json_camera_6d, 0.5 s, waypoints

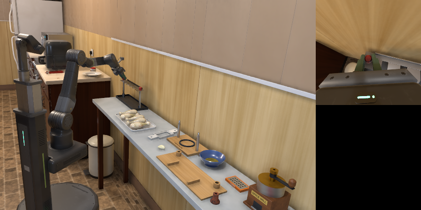R -287 -231 2309, 39 59 70, 74 25 -63, 21. Base. Camera 691, 6 -95 -31
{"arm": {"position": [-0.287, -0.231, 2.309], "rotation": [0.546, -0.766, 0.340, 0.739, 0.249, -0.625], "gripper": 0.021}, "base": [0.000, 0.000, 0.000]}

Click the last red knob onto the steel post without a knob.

{"arm": {"position": [-0.288, -0.211, 2.316], "rotation": [0.547, -0.765, 0.339, 0.735, 0.245, -0.632], "gripper": 0.000}, "base": [0.000, 0.000, 0.000]}
